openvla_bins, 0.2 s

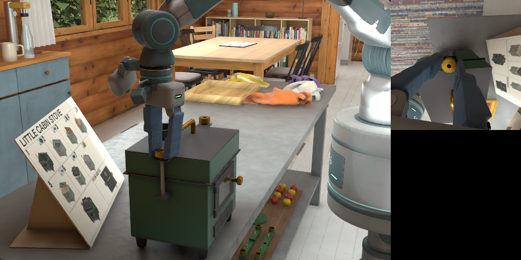R -79 43 1022, 0 96 28, -76 -19 63, 28. Base. Camera 590, 0 -96 -29

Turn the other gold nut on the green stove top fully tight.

128 128 128 128 128 128 1 128 128 128
